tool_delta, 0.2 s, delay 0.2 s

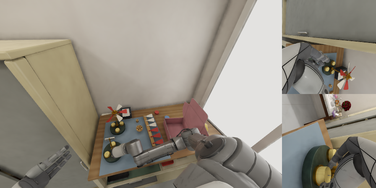R -175 763 350, -23 82 52, -92 -2 -38, 19, tips 14 25 134, 16 73 135, 7 48 68, -11 47 60. L -320 414 193, 41 1 91, 50 -84 -22, 104, tips 9 10 133, 25 -112 135, 6 -113 135, -11 -113 131. Base. Camera 1627, 0 56 83, 100 0 0

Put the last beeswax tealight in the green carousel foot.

R503500503500500500485t501514497i501488497m500500500r500500500 L500500500 B500500500
